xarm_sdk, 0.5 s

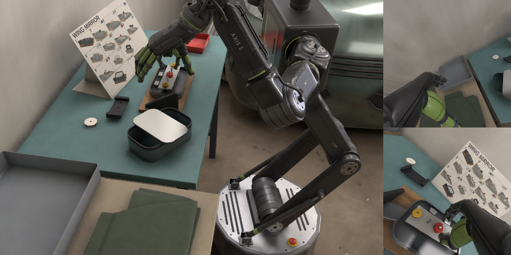R 438 -222 929, -1 -1 -100, 97 -24 -1, 35, tips 15 22 124, 24 72 125, 6 72 125, -10 40 66, -22 39 60. L 459 382 1273, 0 0 -100, -100 0 0, 96, tips 15 12 123, 21 -106 124, 4 -106 125, -13 -107 122, -28 -104 102. Base. Camera 467 1227 1791, -7 -77 -63, -100 8 1
right.set_servo_cartesian([437.8, -222.4, 928.7, -179.5, 0.5, 75.9])
right.set_gripper_position(310)
right.move_thumb(14.9, 21.9, 124.5)
right.move_index(23.5, 71.6, 125.2)
right.move_middle(6.3, 72.1, 125.2)
right.move_ring(-9.9, 40.3, 65.9)
right.move_little(-21.6, 39.2, 59.6)
left.set_servo_cartesian([458.9, 382.4, 1272.6, 179.9, -0.1, -90.0])
left.set_gripper_position(850)
left.move_thumb(15.1, 12.0, 123.1)
left.move_index(21.1, -105.7, 124.2)
left.move_middle(4.0, -106.2, 125.3)
left.move_ring(-12.5, -106.9, 121.5)
left.move_little(-28.1, -104.4, 102.2)
base.move(0.0, 0.0, 0.0)

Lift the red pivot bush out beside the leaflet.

right.set_servo_cartesian([437.4, -220.7, 910.6, -179.5, 0.5, 75.3])
right.set_gripper_position(312)
right.move_thumb(14.8, 21.6, 124.5)
right.move_index(23.6, 71.4, 125.2)
right.move_middle(6.3, 72.0, 124.7)
right.move_ring(-9.2, 40.4, 66.0)
right.move_little(-21.0, 38.9, 59.2)
left.set_servo_cartesian([458.8, 382.3, 1272.7, 179.9, 0.0, -90.0])
